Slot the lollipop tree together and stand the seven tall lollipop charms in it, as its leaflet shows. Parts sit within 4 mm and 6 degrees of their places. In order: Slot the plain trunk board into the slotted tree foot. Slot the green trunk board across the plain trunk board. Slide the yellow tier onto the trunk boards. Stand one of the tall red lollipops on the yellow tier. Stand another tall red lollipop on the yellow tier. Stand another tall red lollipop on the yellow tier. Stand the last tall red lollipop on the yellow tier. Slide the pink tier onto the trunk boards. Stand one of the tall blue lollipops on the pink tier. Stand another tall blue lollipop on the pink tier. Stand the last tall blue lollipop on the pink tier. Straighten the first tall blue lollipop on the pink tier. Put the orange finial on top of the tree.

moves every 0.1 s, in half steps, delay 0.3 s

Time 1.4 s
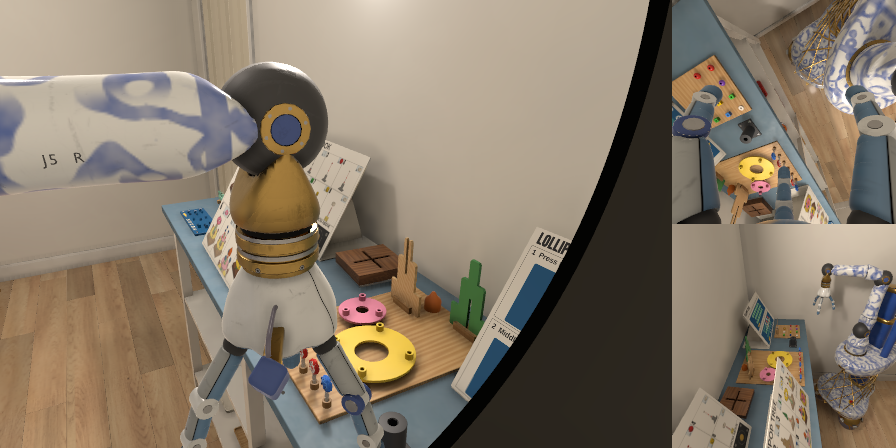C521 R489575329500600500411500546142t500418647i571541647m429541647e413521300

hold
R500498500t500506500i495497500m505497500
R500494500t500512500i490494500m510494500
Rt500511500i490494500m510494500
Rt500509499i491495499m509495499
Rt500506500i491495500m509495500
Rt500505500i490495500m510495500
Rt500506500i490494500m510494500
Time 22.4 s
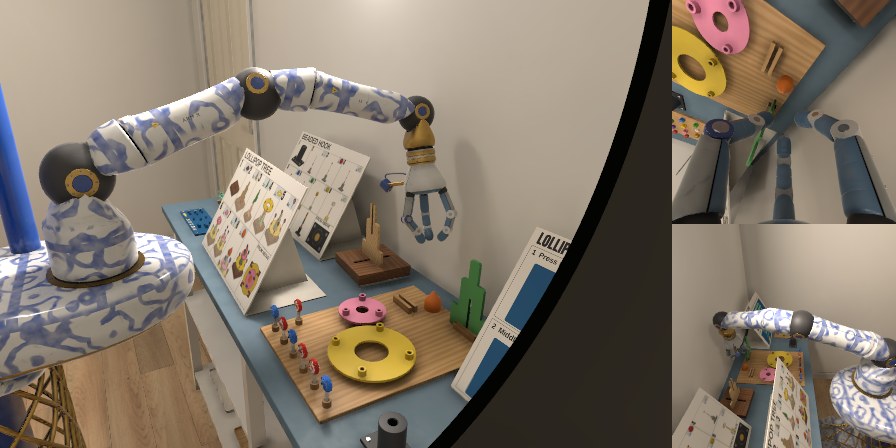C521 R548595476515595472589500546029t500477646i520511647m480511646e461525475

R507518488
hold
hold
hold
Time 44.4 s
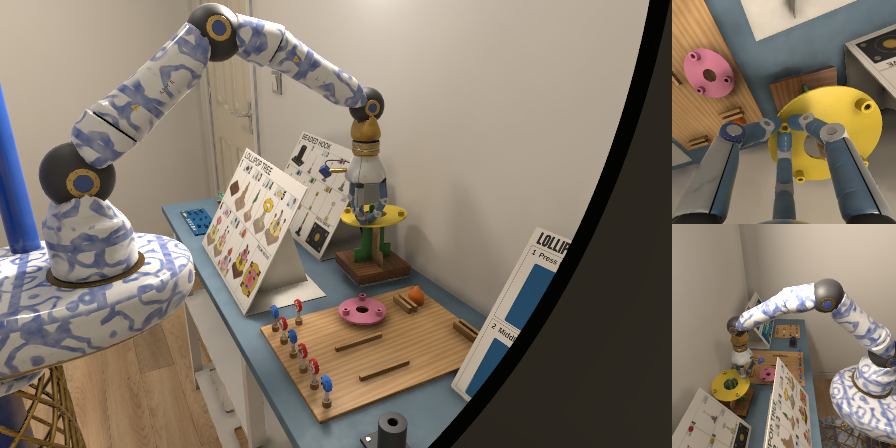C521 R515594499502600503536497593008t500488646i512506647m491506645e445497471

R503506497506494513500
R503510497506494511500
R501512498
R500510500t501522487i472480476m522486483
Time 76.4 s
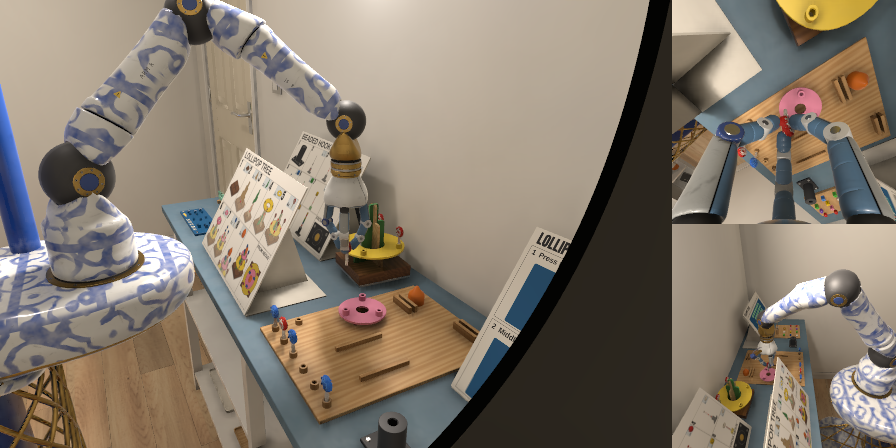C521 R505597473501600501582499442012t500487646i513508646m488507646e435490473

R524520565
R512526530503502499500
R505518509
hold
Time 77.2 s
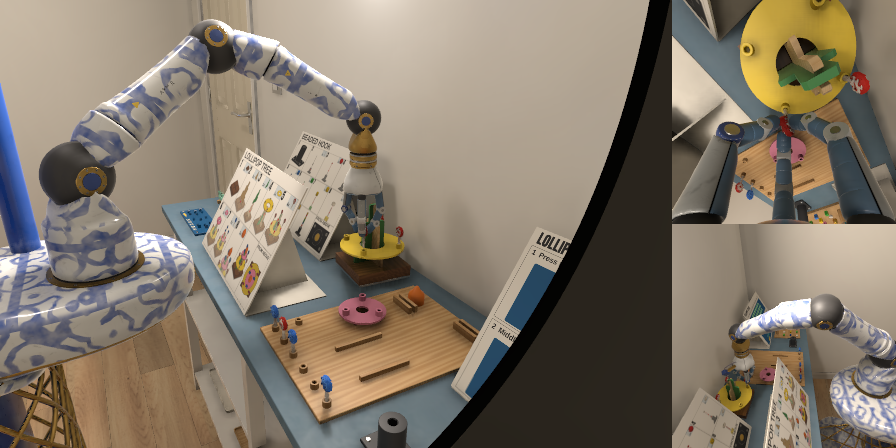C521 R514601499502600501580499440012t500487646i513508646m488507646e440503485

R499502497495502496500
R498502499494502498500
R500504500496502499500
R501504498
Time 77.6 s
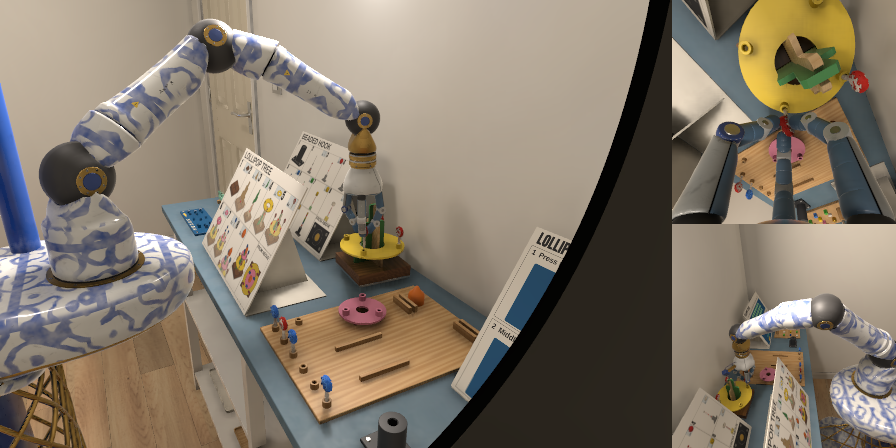C521 R514601499504600500580497440012t500487646i513508646m488507646e440502485

R500506500
R500506500
R500508500
R498508499
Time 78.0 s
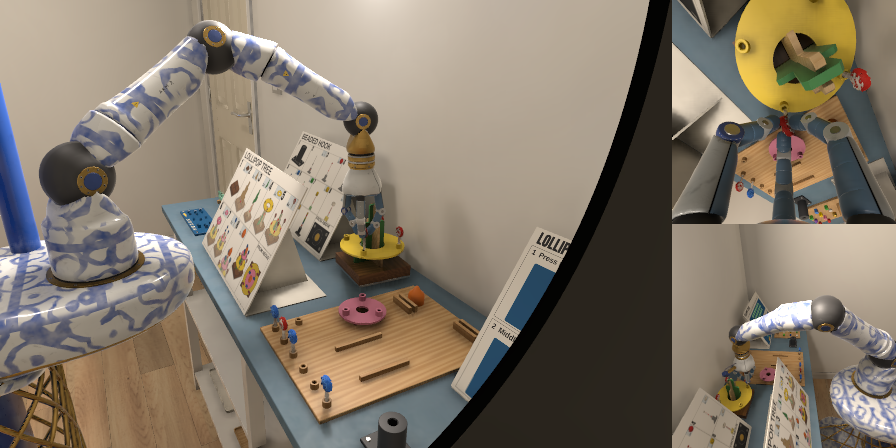C521 R514602498505600498579495439012t500487646i513508646m488507646e439503486

R499508497
R501508498
R501506498
R500504500
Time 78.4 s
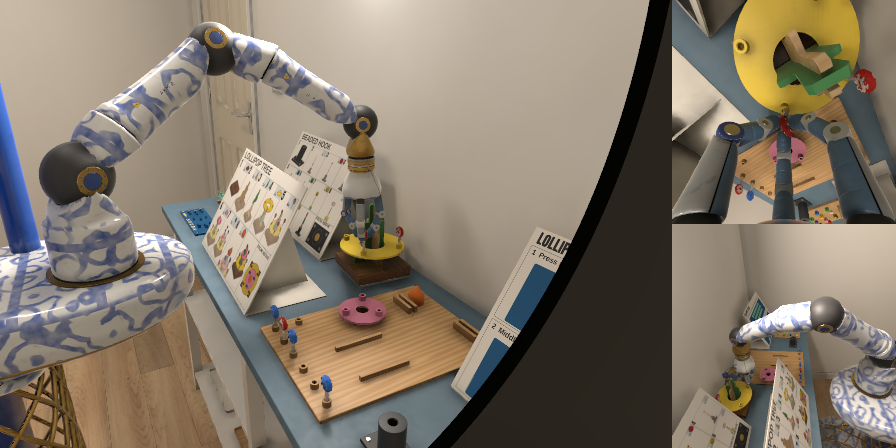C521 R513604499505600498579495439012t500487646i513508646m488507646e439504486

hold
hold
R500500500
hold
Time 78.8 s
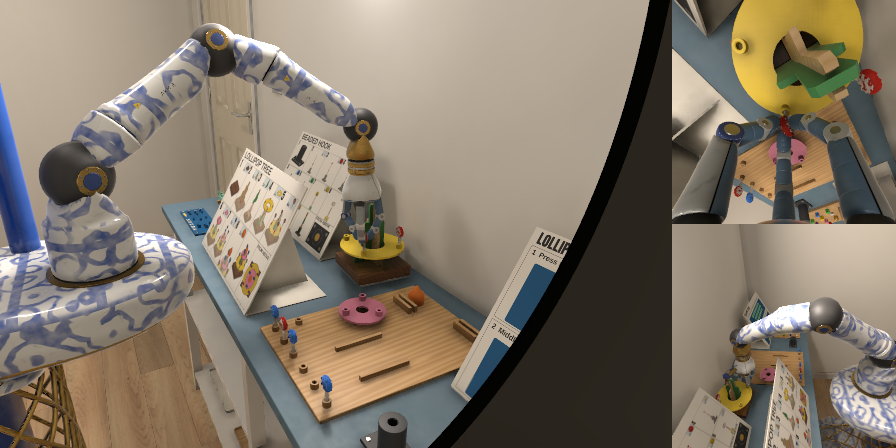C521 R514605498505600498579495439012t500487646i513508646m488507646e440504487

hold
Rt500501500i498498499m502499499
Rt500501500i499500500m501500500
Rt500499500i501501500m499501500
Rt500498500i501501500m498501500
Rt500497500i502501500m498501500
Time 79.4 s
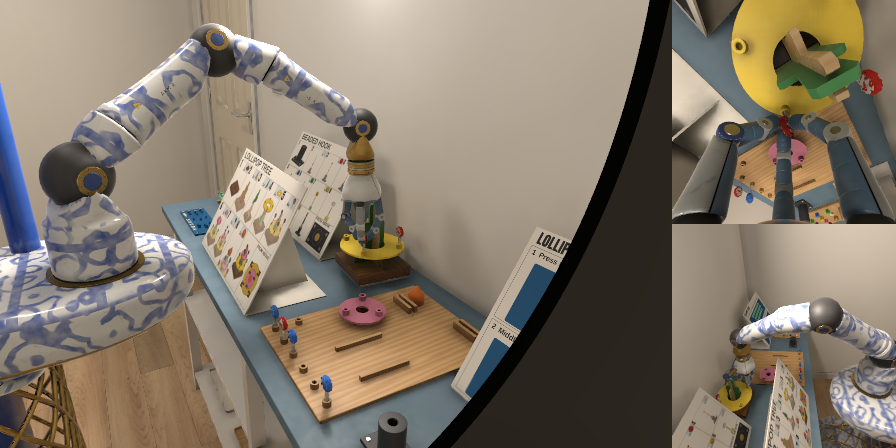C521 R514605498505600498579495439012t500486647i513507646m488507646e440504487

Rt500497500i503501500m497502500
Rt500496500m497502500
Rm497502500
hold
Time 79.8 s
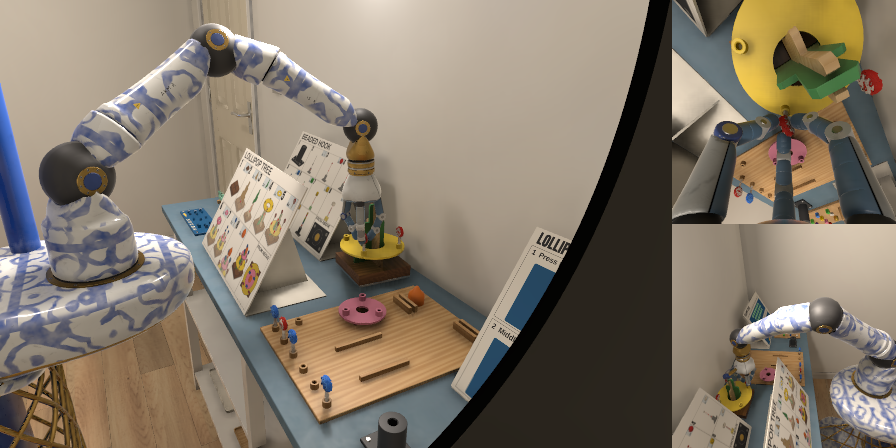C521 R514605498505600498579495439017t500484647i515509647m486508647e440504487

hold
hold
hold
R501482498t500498500i501501500m499501500
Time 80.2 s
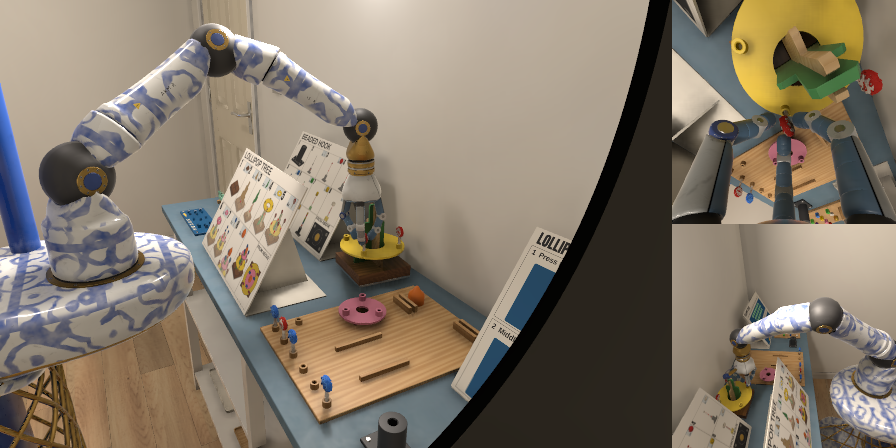C521 R514605498505600498579495439023t500480647i517510647m483510647e440504487

R499464497i502501500m498501500
R496458494t500498500e486484497
R494464487i501501500
R484476459499498502500
R472488429
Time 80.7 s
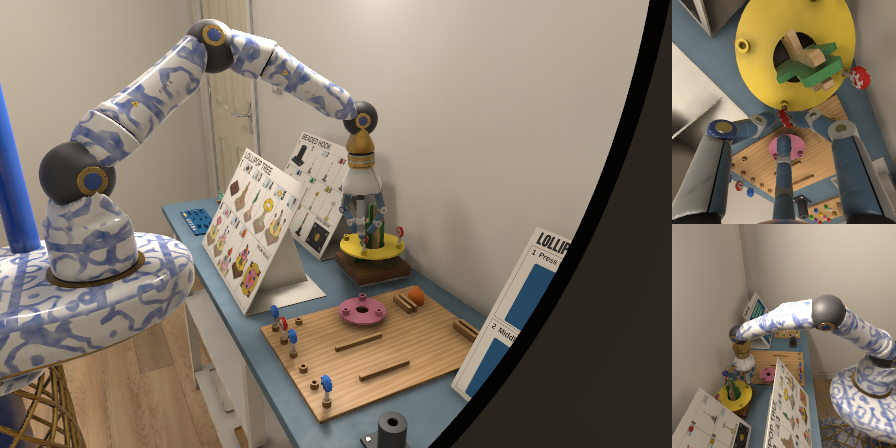C521 R513600498505600498579495439026t500479647i518510647m482511647e439502486

R461502403501496503500
R454516387501496503500
R453524380501496503500
R452528382500496504500
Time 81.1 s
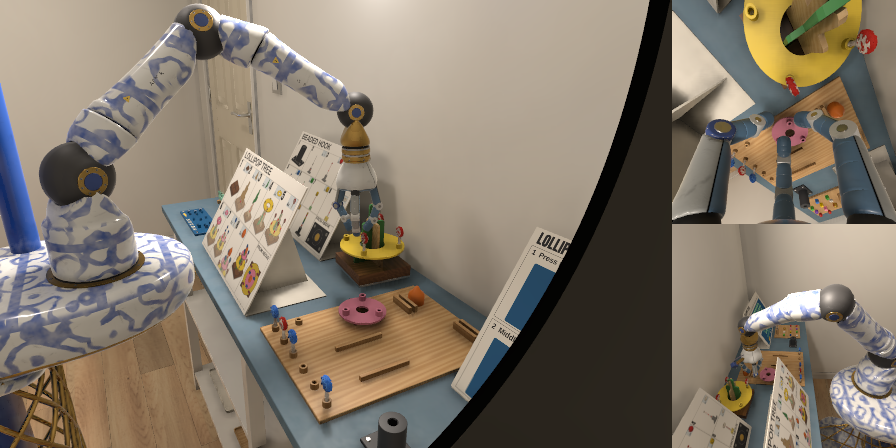C521 R509596487505600499580496440028t500478647i519511647m481511647e435496482

R449528383499494504500
R445528388499494504500
R431528397500496504500
R419526410501496503500
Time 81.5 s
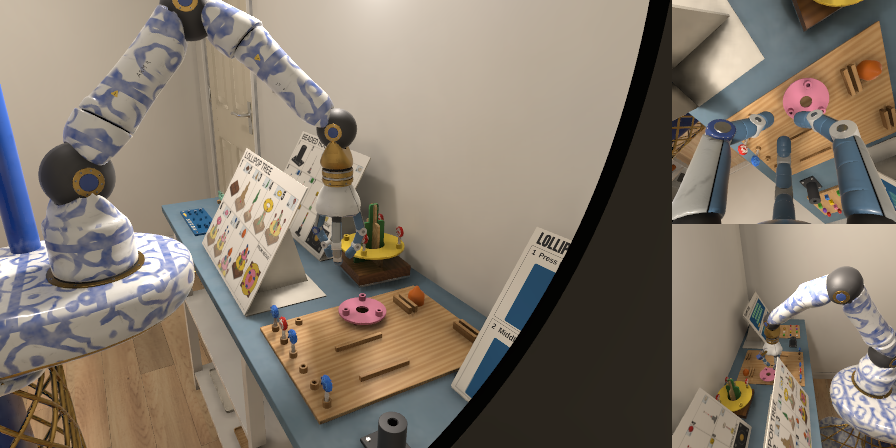C521 R499601461503600500582498443028t500478647i519511647m481511647e434488471

R414528434499496502500
R420534453
R448534473
R475530488499500502500e516510498
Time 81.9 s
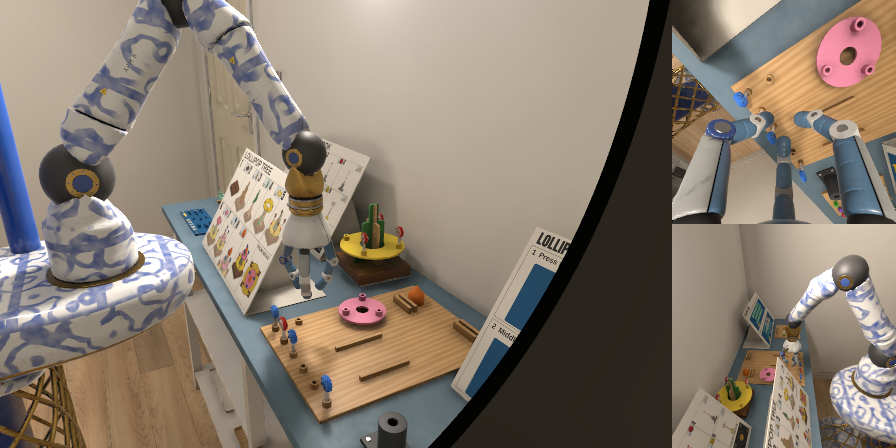C521 R483607440501600501584499446028t500478647i519511647m481511647e434483459

R491518496
hold
hold
hold
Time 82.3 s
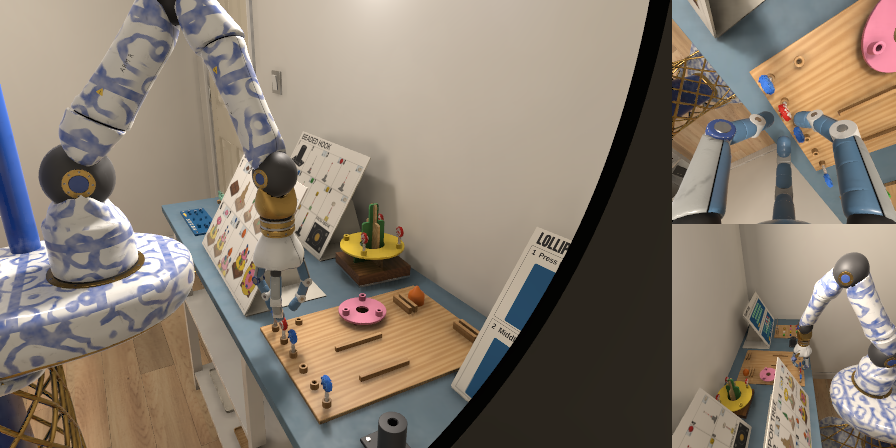C521 R473614435500600500585500447028t500478647i519511647m481511647e435482454

hold
R501508503502498501500
R501518503t500502500i498499500m502499500
R501526503t500504499i495497498m505498498
R499528502t500502500i498499500m502499500
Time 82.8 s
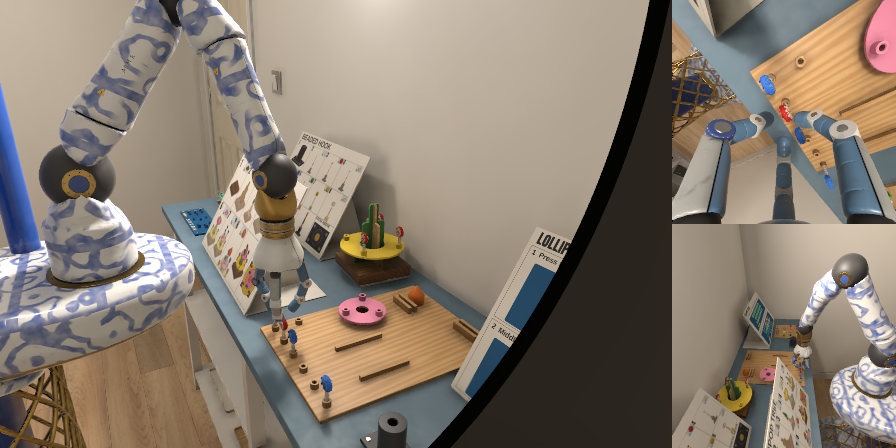C521 R473614435500600500585500447028t500478647i519511647m481511647e435482454

R500524500t500503499i496498499m503498499
R500516500t500500501i501501501m499500501
R500508500t500499500
hold
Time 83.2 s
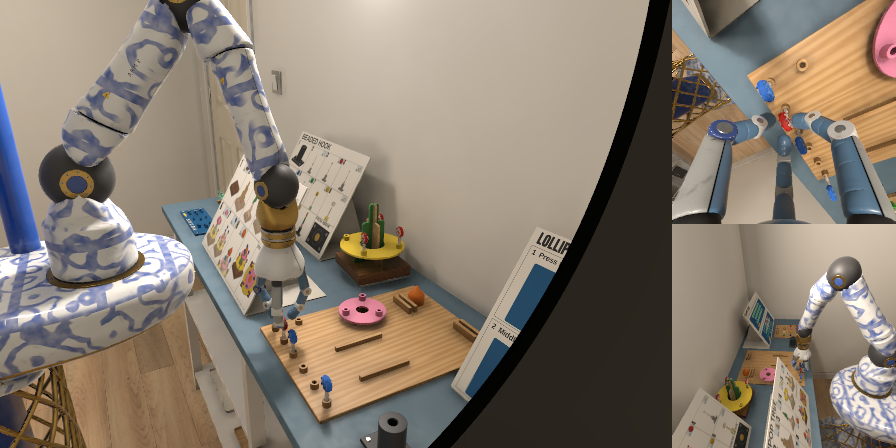C521 R473619435500600500585501448021t500481646i516509646m484510646e440485454

R500500500i501500500
Rt500503500i497498500m502499500
Rt500504500i495497500m504498500
Rt500504500
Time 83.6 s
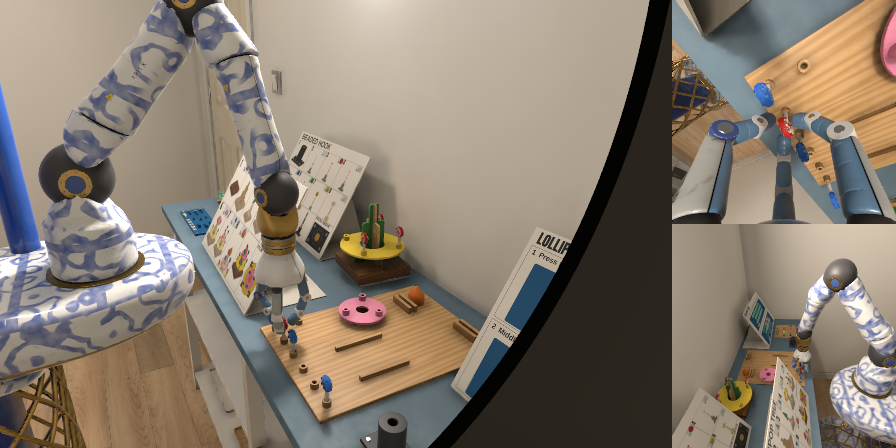C521 R473622435500600500585500448023t500480646i516510647m483509647e442486453

Rt500505500i495497500m505497500
Ri499499500m505497500
Rt500501499i497498498m503498498
Rt500503498i494496496m505497496
Ri493496496
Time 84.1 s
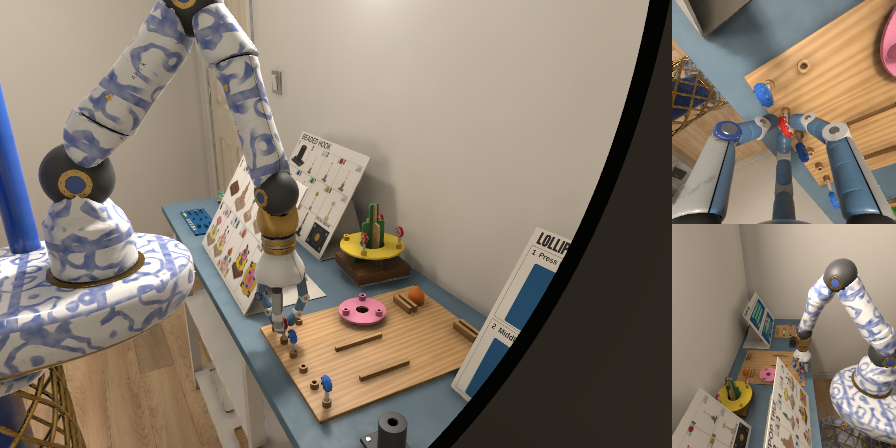C521 R473622435500600500585500448015t500484647i513507647m486508647e442486453

Ri494497497m504498498
Rm504499499
Ri495498498
R500498500
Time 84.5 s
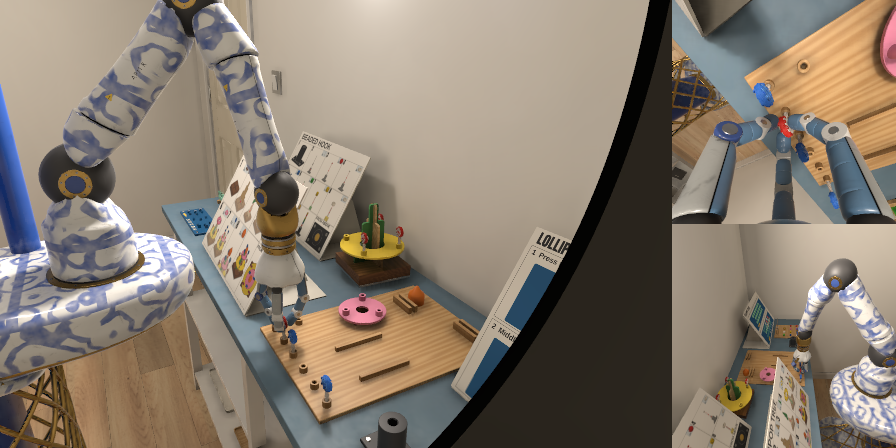C521 R473622435500600500585500448013t500485646i512506646m487507646e442486453

R500484500
R502468501
R511458504
R525454512
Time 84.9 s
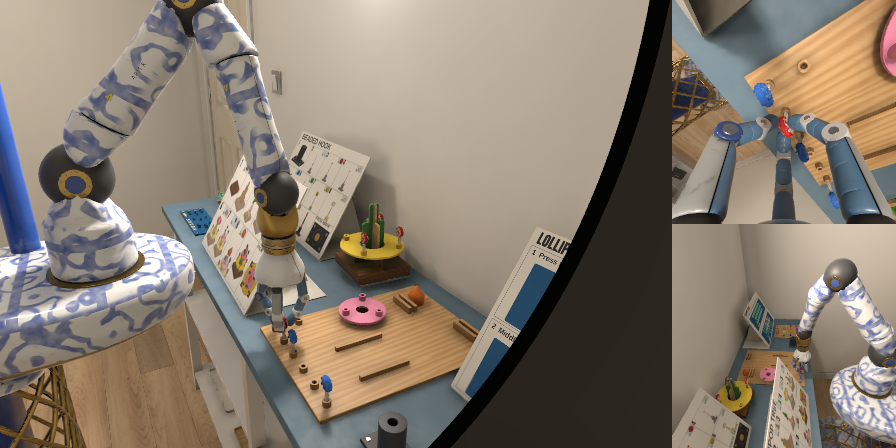C521 R473622435500600500585500448013t500485646i512507647m487507647e442486453

R554448526500502500500
R579444544
R588454567500502500500
R583466589498504499500
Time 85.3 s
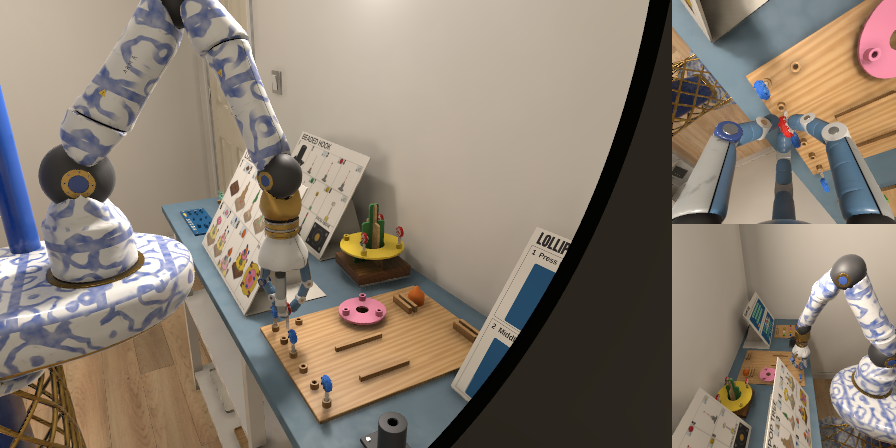C521 R476613437500600501585500448013t500485646i512507647m487507647e436483455

R567476608501504498500e504526560
R551480621501504498500e498526559
R534480625501504498500e490520552
R520480628501504496500e483518549
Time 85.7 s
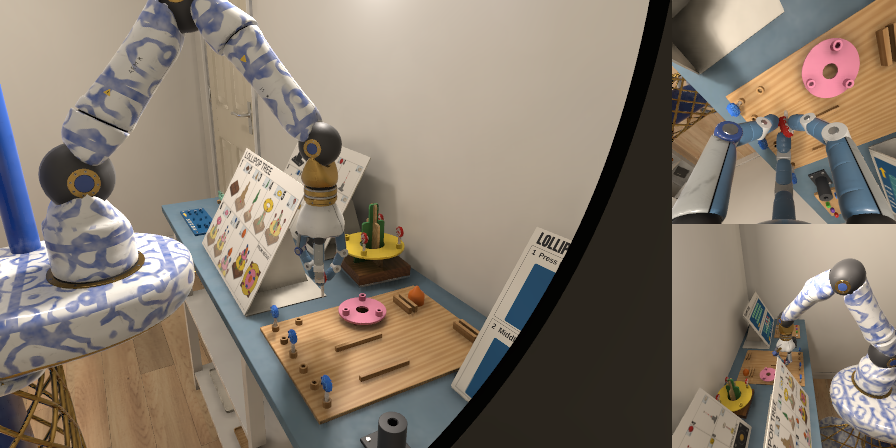C521 R494603451500600500584500446013t500485646i512507647m487507647e435485464

R508480628e476516549
R500478631501502496500
R496482630501504498500
R499488629503504499500
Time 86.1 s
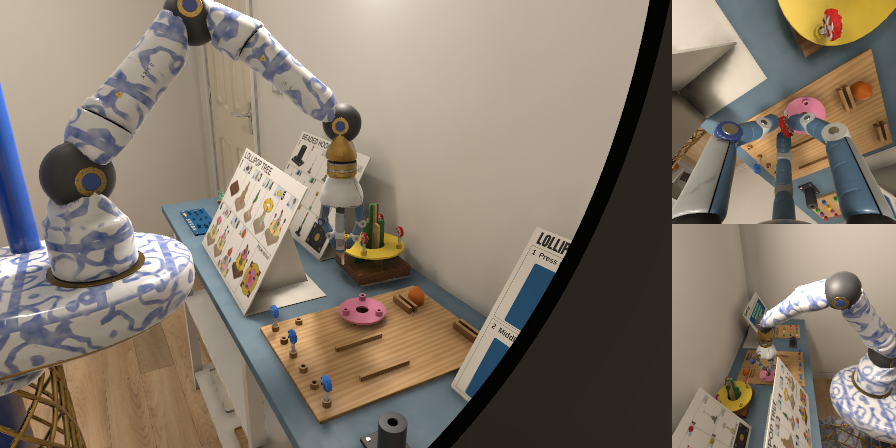C521 R502599477501600500582499443013t500485646i512507647m487507647e433491476

R510504616
R518518595501502498500
R518526559
R511528528
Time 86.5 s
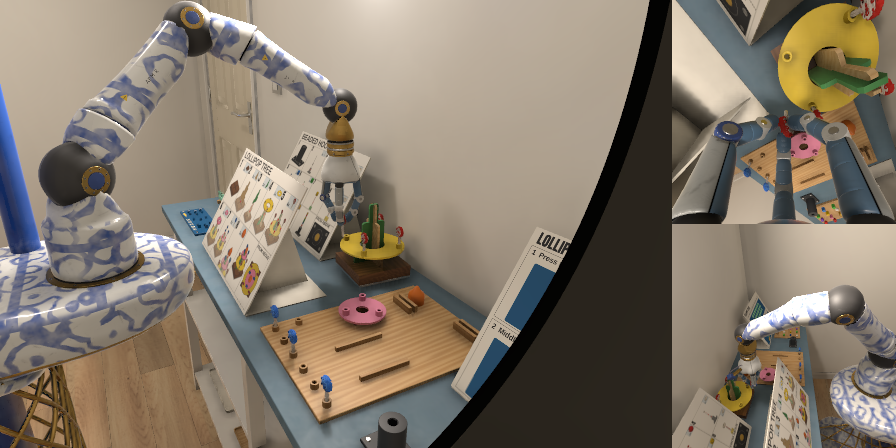C521 R501595506503600501581498441013t500485646i512507647m487507647e429496487

R504518506
R502506501503500499500
hold
hold
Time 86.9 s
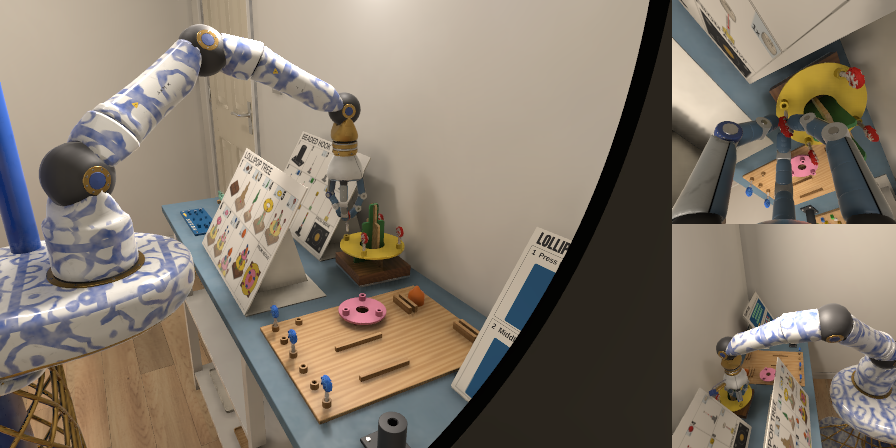C521 R504600520503600500580498440013t500485646i512507647m487507647e433505493

hold
R499500497506502500500
R500502496511502500500
R500502496510502502500
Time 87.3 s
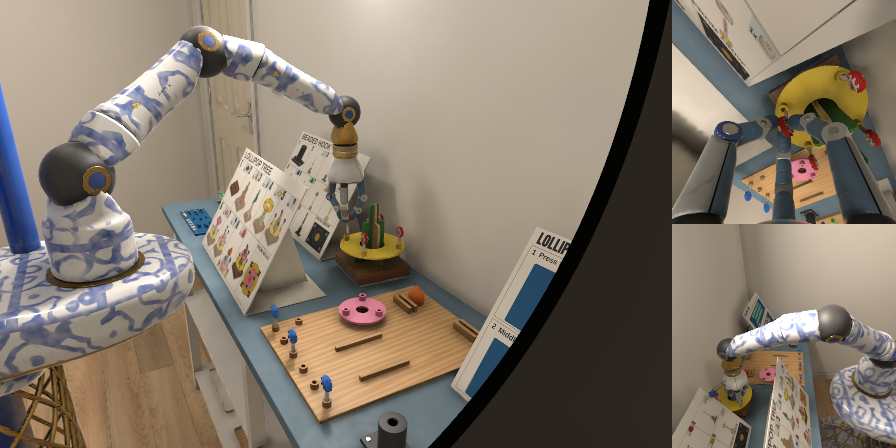C521 R504601521503600501580498440013t500485646i512507647m487507647e433505493

R498504499506500502500
R500506500
R501506498
R501506498
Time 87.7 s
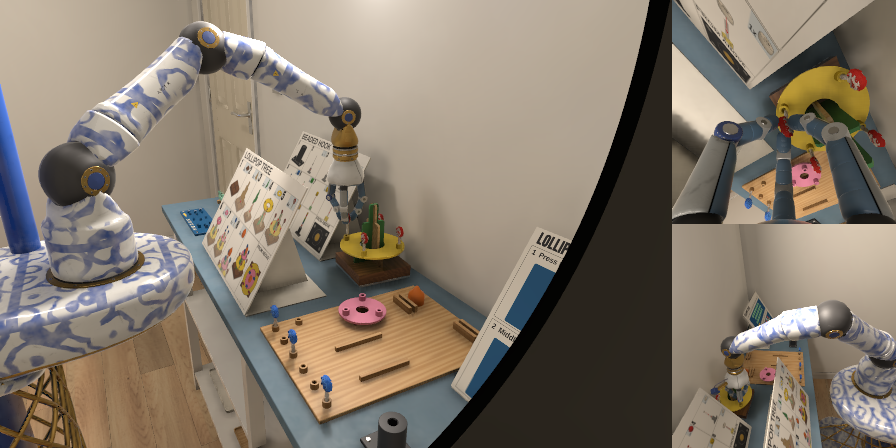C521 R504601520503600507579502439013t500485646i512507647m487507647e434503491

R500506500i495496498m505499498
R500508500
R500508500
R500508500
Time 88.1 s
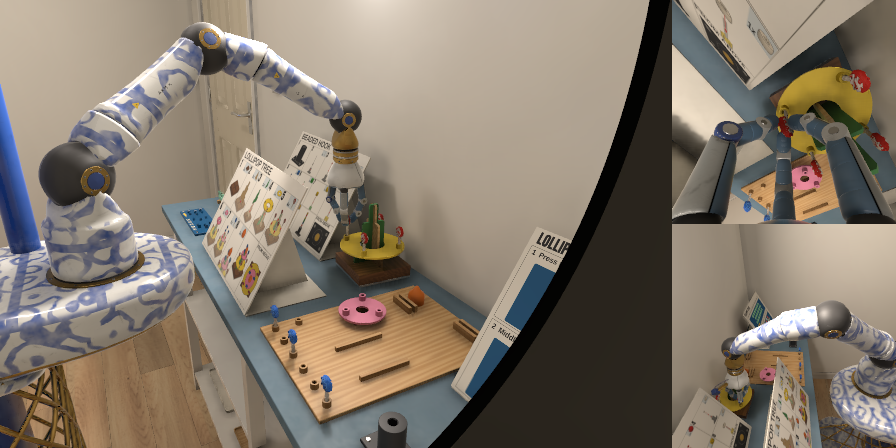C521 R504603520502600508580503440013t500485646i512507647m487507647e434504491

R500506500
R500504500
R500502500
hold
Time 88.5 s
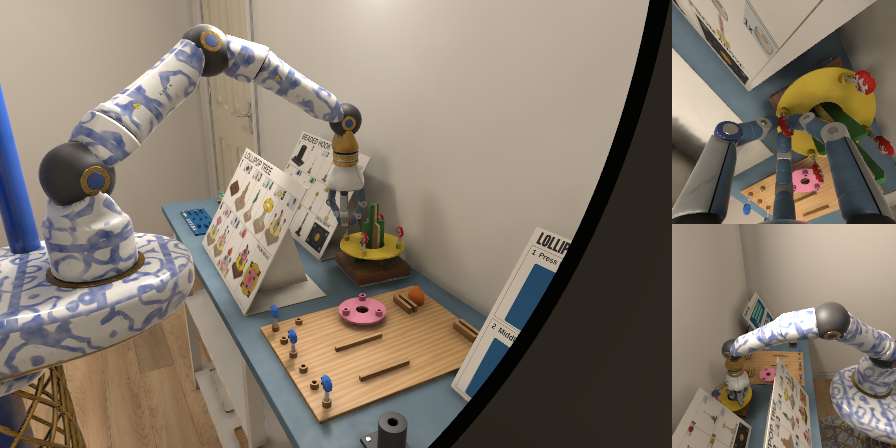C521 R504605520502600508580503440013t500485646i512507647m488507646e435505491

hold
R500500500
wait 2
R498500499501500498500i494498497m504499498
R498500499501500496500
R498498499502500494500
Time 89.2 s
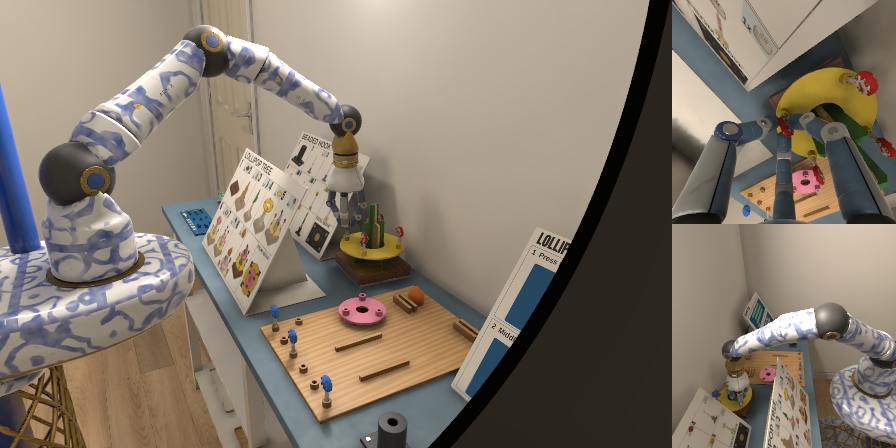C521 R504605520502600508580503440013t500485646i512507647m488507646e435505491

hold
R498500499501500498500
hold
hold
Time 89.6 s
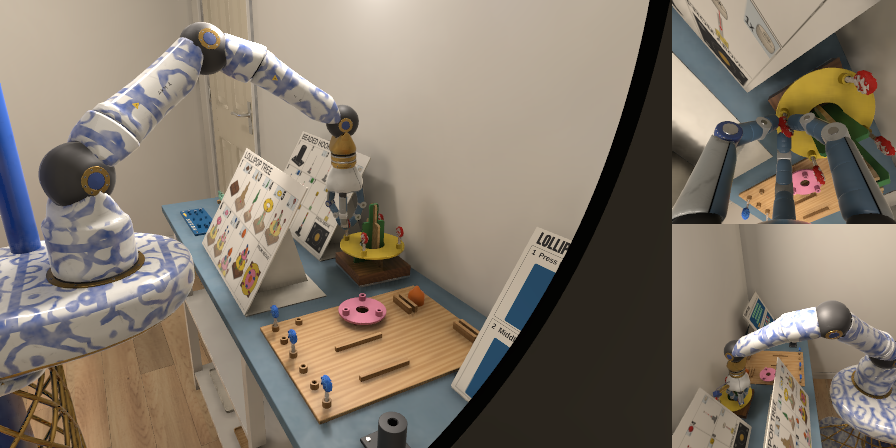C521 R504605520505600509580501440013t500485646i512507647m488507646e434504491

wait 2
Rt500501499i497499499m502499499
Rt500499500i499500500m500500501
Ri501500500m499501500
Rt500498500i502501500m499501500
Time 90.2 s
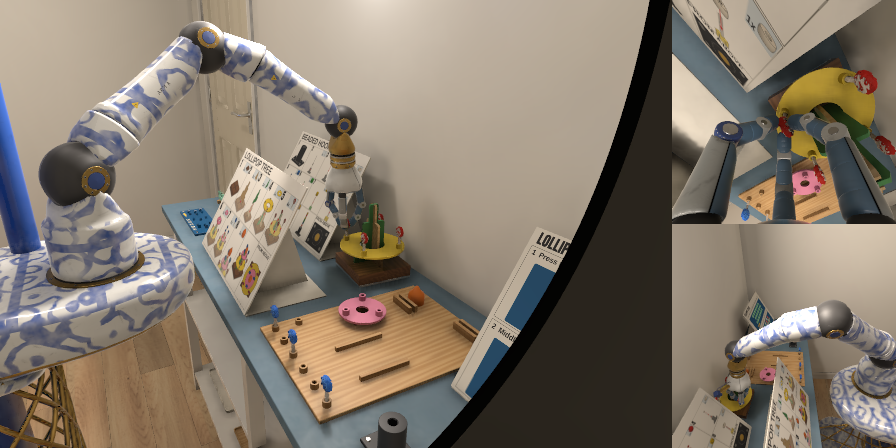C521 R504605520506599509580501440013t500485646i512507647m488507646e433503491

Rt500498500m498501499
Rt500497500i502502500m497502500
Ri504502500
Rt500498500
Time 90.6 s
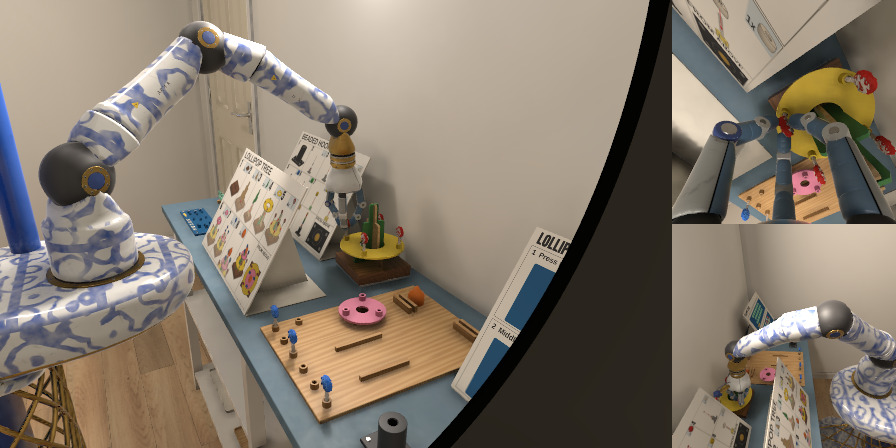C521 R504605520506599509580501440015t500484646i513508647m486508647e433503491

Ri502501499m499501500
hold
hold
hold
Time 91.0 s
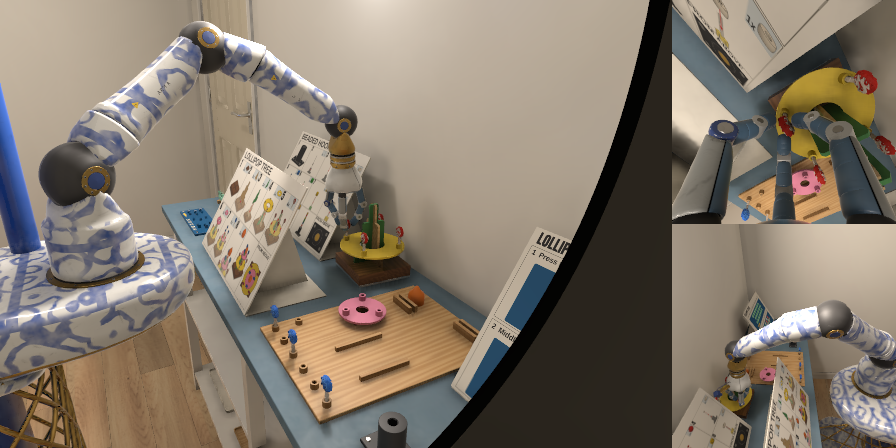C521 R504605520506599509580501440022t500481646i517510647m484510647e433503491

hold
R500482500t500498500i501501500m498501500
R500462500
R498448499i501501500
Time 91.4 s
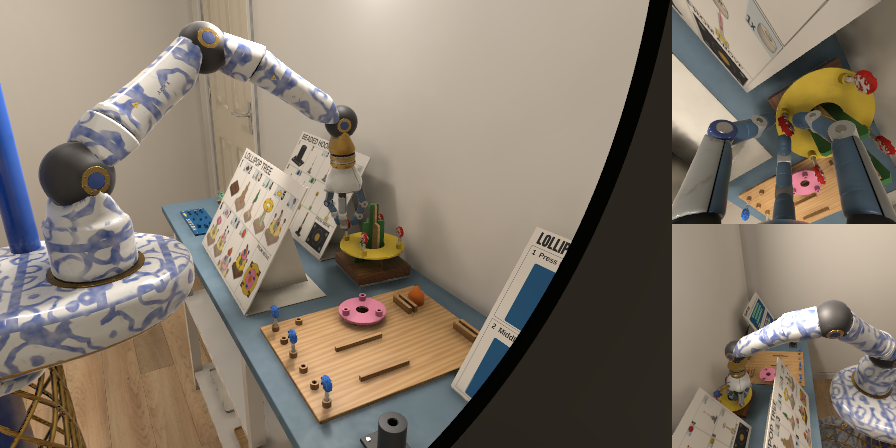C521 R504605520506599509580501440023t500480646i517510646m483510647e433503491

R500446496
R496452483
R492464465
R494482433497498501500e489474479
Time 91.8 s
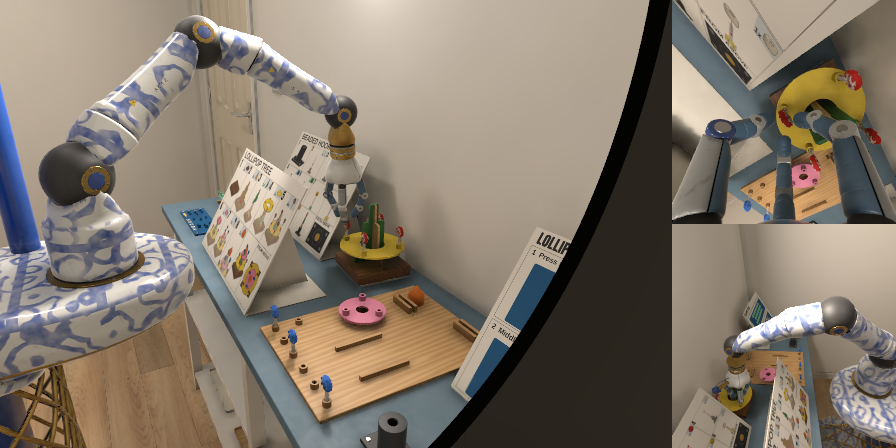C521 R504598520506599509580501440026t500479646i518511646m482511647e431500490

R499502405495496502500t500499500i502501500m499500500
R508522392494494504500
R519538385494494504500t500497500i503501500m497501500
R526550390494496504500t500492500i507504500m493504500
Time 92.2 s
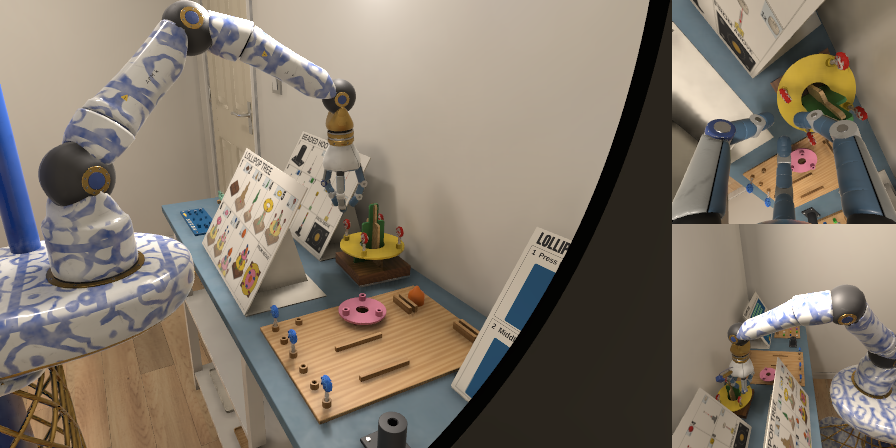C521 R503591512506599509580501440027t500478646i518511646m481511647e429494485

R526558390494496504500t500497500i502501500m497502500
R527562393495494502500t500494500i506503500m494504500
R525564398495494502500t500497500i503501500m497502500
R522566412t500492500i507504500m493504500
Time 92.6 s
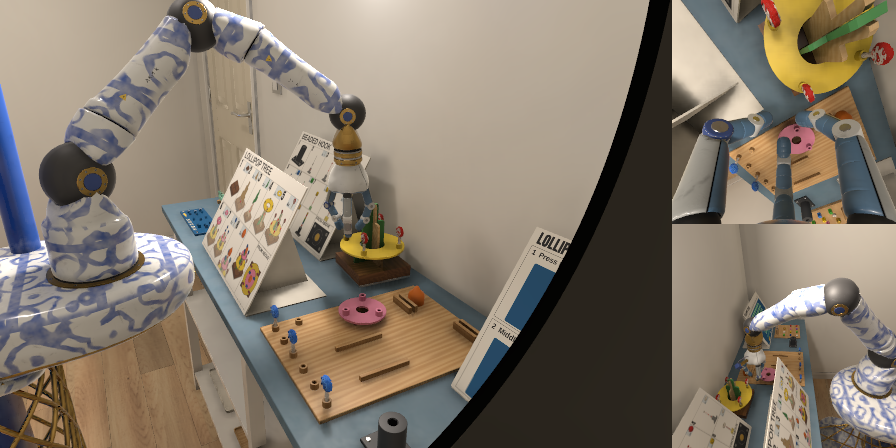C521 R506598488503600505582500443034t500475646i521512646m479512647e435493478

R518564432496498500500t500488500i510506500m490506500
R511552457t500484500i514508500m486508500
R504536480t500483500i516509500m484509500
R500520494t500482500i516510500m484509500
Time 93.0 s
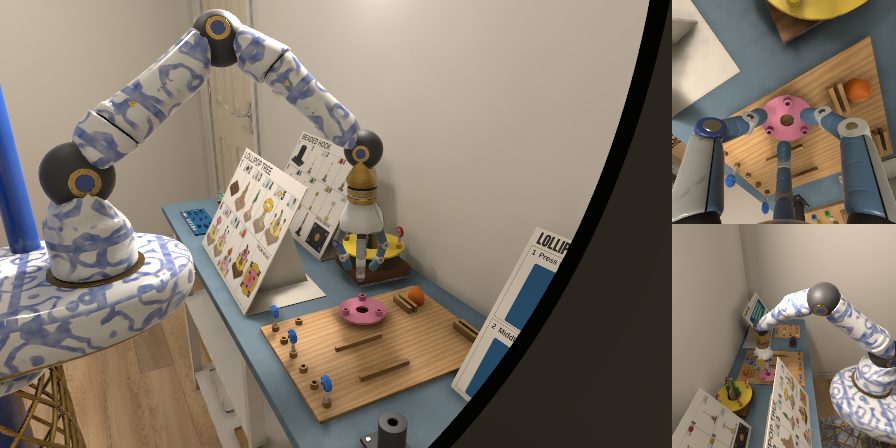C521 R512612466500600502584501446046t500469646i527515646m473516647e448500472

Rt500482500i517510500m484509500
Rt500486500i513508500m487507500
hold
Rt500497500
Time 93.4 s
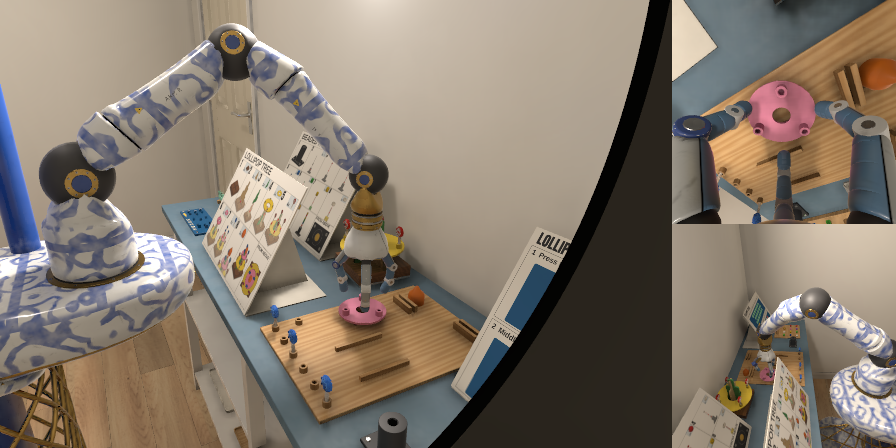C521 R513621460500600500585500447085t500449647i544525647m456525647e453505470

hold
hold
hold
R497504497
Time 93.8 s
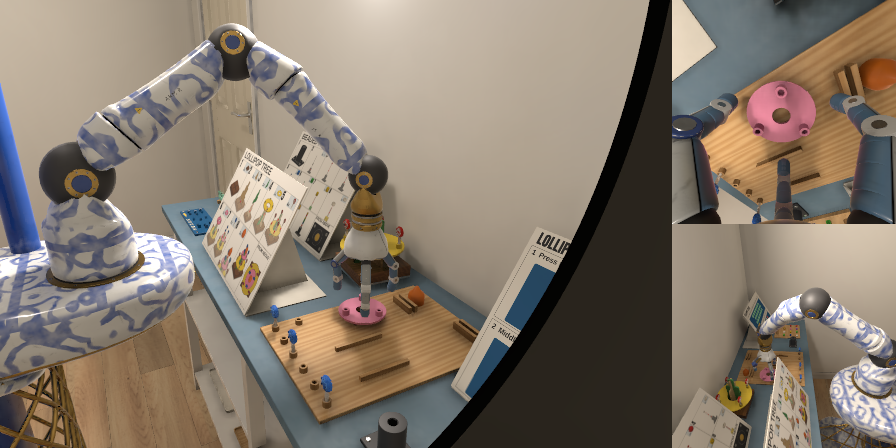C521 R513621460501600500585500447114t500435647i556533647m444532647e453505470

R496510494499500502500
R496518494
R497524497t500502500i498499500m501500500
R498526499t500505500i497498500m503499500
R499528502t500509501i492495501m508496501
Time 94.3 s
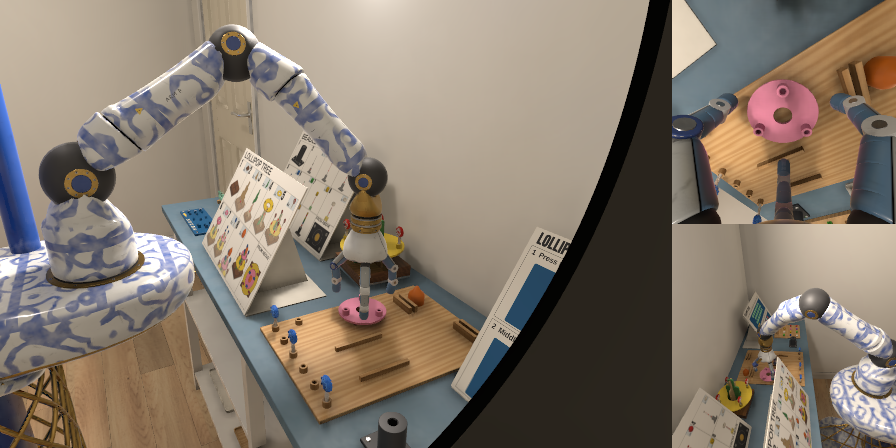C521 R513623459500600500585500447114t500435647i556533647m444532647e453505470

R499524502t500501500i499500500m499500500e508518507
R500518500t500497500i501501500m499500500
R500508500
Rm499501499
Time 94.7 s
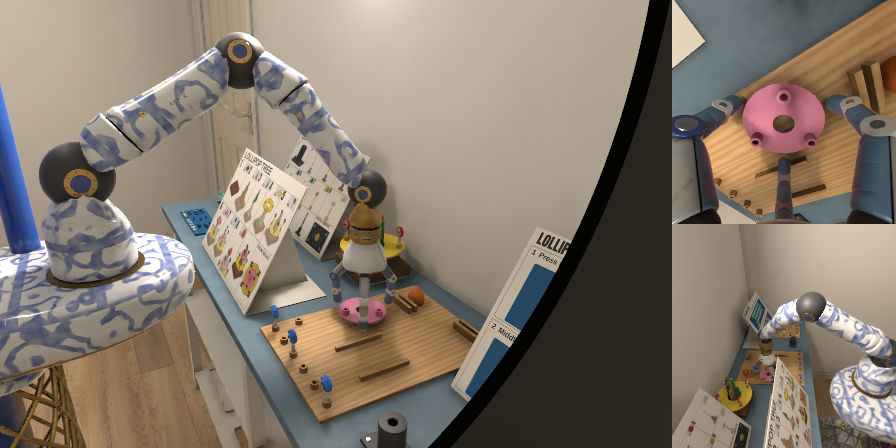C521 R512629459499600500585500447103t500441647i552530647m448530647e455508470

hold
Rt500504500i499499500m501500500
Rt500509500i494496500m506497500
Rt500512500i491494500m510494500
Ri491495500m510494500
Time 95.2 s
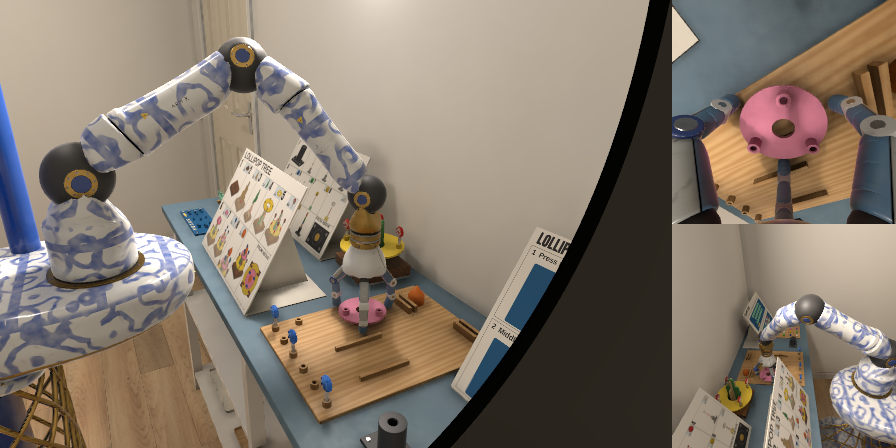C521 R512630459500600500585500447109t500437647i554531647m445531647e456510471

Rt500499500i497498500m502498500
Rt500503500i492495500m507496500
Rt500507500i488493500m512494500
hold
Rt500511499i486493499m514493499
